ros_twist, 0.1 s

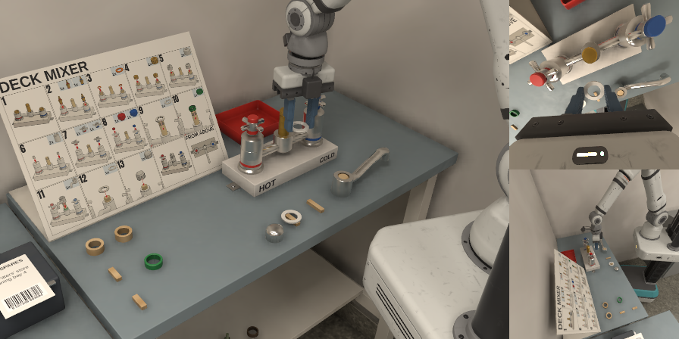R 486 200 145, -1 0 -100, 9 -100 0, 37. Camera -453 610 725, 78 -27 -57, -29 -95 4

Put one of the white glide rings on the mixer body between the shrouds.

twist: {linear: {x: 0.162, y: 0.016, z: 0.062}, angular: {x: 0.00, y: 0.00, z: 0.00}}
gripper: {position: 0.028}
